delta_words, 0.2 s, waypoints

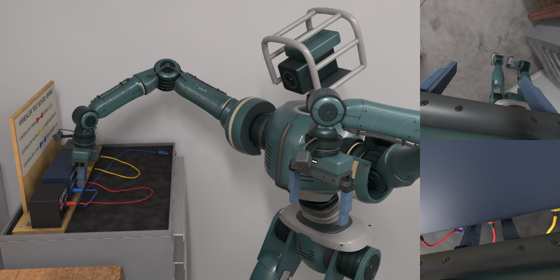R -404 645 1369, -14 99 -1, -5 0 100, 31. L 212 464 854, 0 100 0, -65 0 76, 110. Base. Camera 696, 0 35 94, 100 1 0

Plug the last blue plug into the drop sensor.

R right 6 up 18 away 2 ccw 3 L right 0 B500500500
